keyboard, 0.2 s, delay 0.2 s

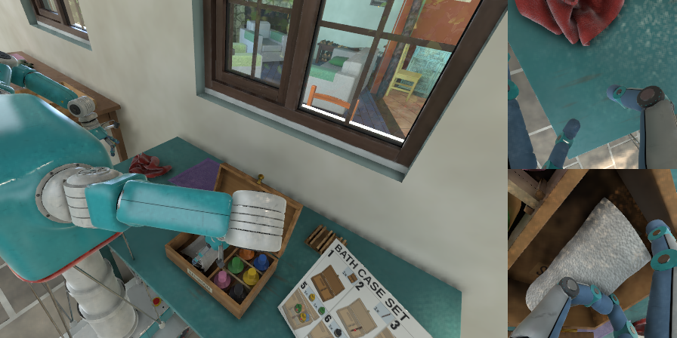R -75 743 509, -30 92 23, -74 -38 55, 0, tips 0 16 99, 75 0 122, 0 8 118, -75 0 122. L -581 673 891, 23 97 -11, 97 -24 -10, 45, tips 0 29 123, 96 0 108, 0 -29 124, -96 0 109. Base. Camera 811, 6 61 79, 100 -10 0

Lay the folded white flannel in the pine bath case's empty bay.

R> d1 s1 k2 l3
